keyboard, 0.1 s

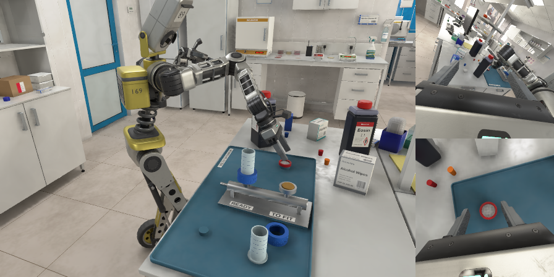R 286 467 918, 53 82 -21, -37 0 -93, 70. L 8 207 1515, 69 7 -72, -66 -35 -67, 110. Camera 532, 0 41 91, 100 1 0

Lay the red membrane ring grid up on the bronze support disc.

R> d1 f8 s3
